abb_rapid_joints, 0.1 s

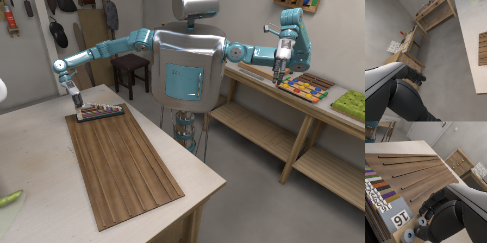R joints -36 61 41 75 107 -83 -94, 243 -590 127, 0 0 -100, 55 83 0, 23, tips 15 28 125, 24 66 125, 6 66 125. L joints 21 88 38 122 98 -106 32, 315 411 510, 0 0 -100, -100 0 0, 96, tips 15 12 123, 21 -106 124, 4 -106 125. Torso joints 382. Base. Camera 1312 241 937, -79 -15 -59, -23 97 5
T_ROB_R: MoveAbsJ [-36.0,61.4,41.4,74.8,107.2,-83.1,-94.3], vmax, fine, tool0;
T_ROB_R: g_MoveTo 23.0;
T_ROB_R: Set_thumb [15.2,28.3,124.6];
T_ROB_R: Set_index [24.1,66.4,125.3];
T_ROB_R: Set_middle [6.2,66.2,125.3];
T_ROB_L: MoveAbsJ [21.1,88.0,37.9,121.5,98.1,-106.1,31.9], vmax, fine, tool0;
T_ROB_L: g_MoveTo 96.0;
T_ROB_L: Set_thumb [15.1,12.0,123.1];
T_ROB_L: Set_index [21.2,-105.7,124.2];
T_ROB_L: Set_middle [4.1,-106.2,125.3];
Set_torso [381.8];
Set_base [0.0,0.0,0.0];

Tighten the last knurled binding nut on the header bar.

T_ROB_R: MoveAbsJ [-36.5,60.7,42.3,75.4,106.7,-82.3,-92.6], vmax, fine, tool0;
T_ROB_R: g_MoveTo 14.0;
T_ROB_R: Set_thumb [15.2,33.3,124.6];
T_ROB_R: Set_index [24.2,61.5,125.3];
T_ROB_R: Set_middle [6.3,61.0,125.3];
